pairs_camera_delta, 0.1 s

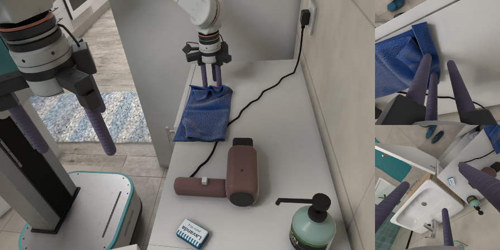R -165 12 444, 13 74 66, 16 -67 73, 116. L 89 -146 957, 14 74 66, 29 -66 69, 40. Camera 563, -13 -74 -65

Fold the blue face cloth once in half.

R: position x=+1 y=-1 z=+1 rotation rx=+0.0 ry=-0.1 rz=+0.1 | L: position x=+4 y=-22 z=+5
